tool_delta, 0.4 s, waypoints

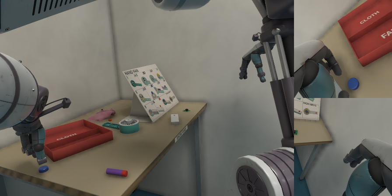R 497 170 1063, 0 100 0, -22 0 98, 119, tips 21 -14 152, 30 130 154, 6 130 155. L -376 311 641, 0 100 0, 68 0 -73, 23, tips 24 -28 134, 25 -88 136, 9 -54 93. Base. Camera 358, -2 21 98, 100 8 0

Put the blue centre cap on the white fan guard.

R500500500t500500500i500500500m500500500 L508486551501500500501t500500500i500500500m500500500 B500500500
